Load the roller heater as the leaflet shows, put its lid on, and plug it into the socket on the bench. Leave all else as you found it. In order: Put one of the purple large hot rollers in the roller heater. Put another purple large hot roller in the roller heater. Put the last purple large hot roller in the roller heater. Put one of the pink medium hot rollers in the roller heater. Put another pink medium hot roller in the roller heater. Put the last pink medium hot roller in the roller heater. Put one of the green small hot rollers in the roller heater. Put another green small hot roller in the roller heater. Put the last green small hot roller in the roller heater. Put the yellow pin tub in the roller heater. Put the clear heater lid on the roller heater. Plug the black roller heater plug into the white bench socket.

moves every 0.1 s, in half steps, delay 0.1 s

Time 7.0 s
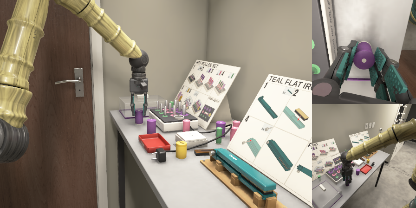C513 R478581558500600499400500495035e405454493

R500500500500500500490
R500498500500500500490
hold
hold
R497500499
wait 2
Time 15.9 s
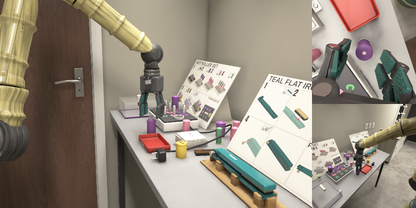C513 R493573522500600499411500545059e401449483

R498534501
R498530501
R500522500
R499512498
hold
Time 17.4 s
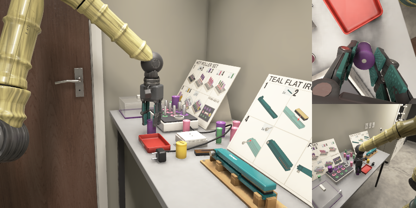C513 R493581522500600500411500546034e406450485

R501460502500498500500e479496496
R507432512500494500500e475494491
R518416527500486500500
R535418548498476501500
R548432564498468501500
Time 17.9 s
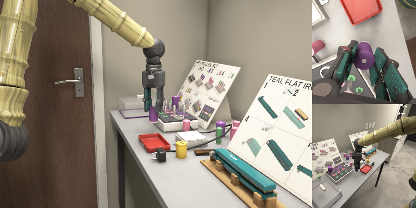C513 R496566526500600500408500539034e401449482

R555442575500462500500
R555450575502462499500
R555460575502462499500e561518516
R554472577502462499500
R554486577500462500500
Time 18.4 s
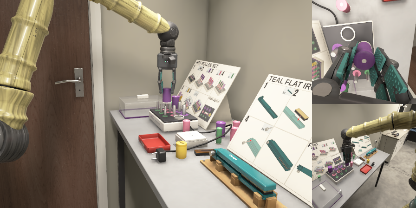C513 R511552546500600499400500506034e415452483

R555494575500462500500
R554500573502462499500
R547506567502466499500
R532518545502476499500
R516526522502488499500
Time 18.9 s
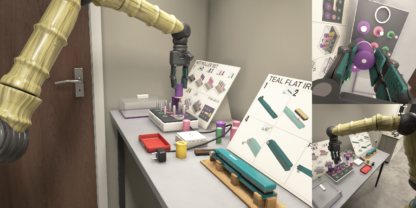C513 R524552566499600499404499472034e434461491

R503518507
hold
hold
hold
R497506499
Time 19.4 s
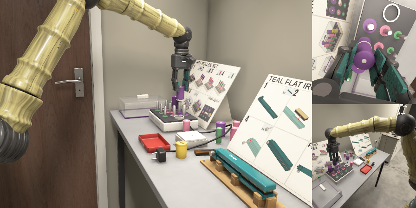C513 R526555567500600499405500469034e438464492

R496514500e498502505
R497520499e499504507
R497526499e503506507
R499536498e508508508
R500544500e508510510
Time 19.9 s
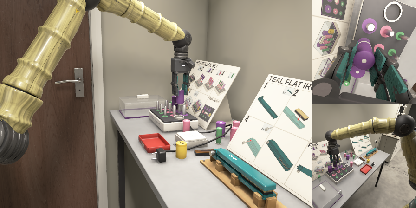C513 R525561567500600499405499470034e438464493

R498544501e508510510
R498534501e508508508
R499516498e504504505
R499504498e501500502
R497502499500500500500e501500502
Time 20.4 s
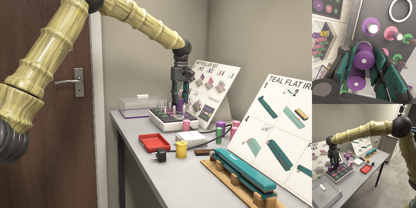C513 R525569567500600499405499470034e440467495

Re501500502
hold
hold
R500502500500500500511
hold
hold
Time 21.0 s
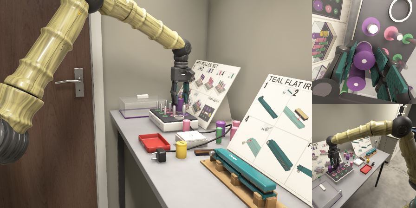C513 R525569567500600500405499470045e440466495

hold
hold
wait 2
R497482499
R498462496500498500500
R510446483497492499500
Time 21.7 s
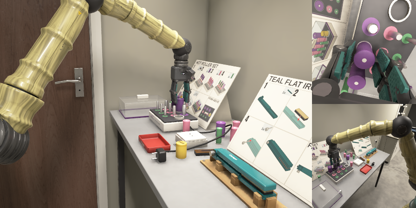C513 R525567567499600499405499469045e440466495

R523446467495484498503
R533474449492474497500
R541506437490468496504
R546520433489466494500e522500476
R546522433489464494500e520500476
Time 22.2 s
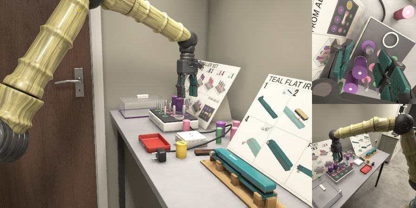C513 R534561555503600493413499450050e442464488

R543518432490464491500
R545518431490466491505
R545520431490466491500
R546522433492464490500
R545520431494464490500
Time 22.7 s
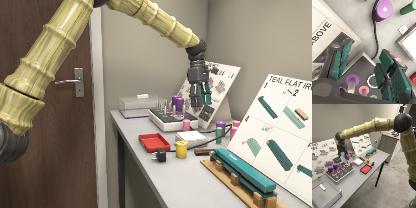C513 R545566538512598487432499427055e448463479

R543518432493466488504
R542518435493466488500
R540518440494468490500
R532512452496476491500
R521508467498484494500e499498492
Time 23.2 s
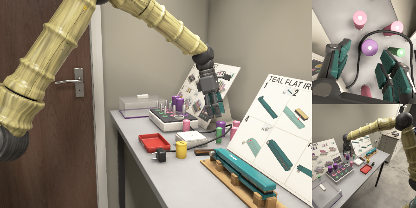C513 R559572519526596488461499408059e454462467

R510502487498492496500e492498508
R502500495e494498507
hold
hold
hold
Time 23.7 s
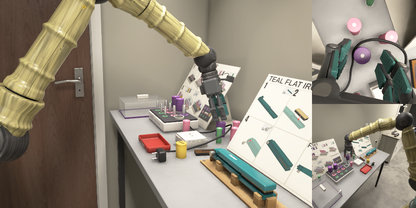C513 R561573516529595489466499406059e454462466

R497498503
R495498504
R495496504
R497496503
hold
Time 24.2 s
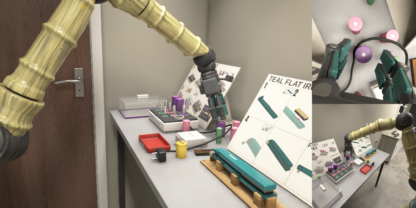C513 R560573517529595489466499406059e453462466

hold
R499508498
R499518498
R501528497
R502534499
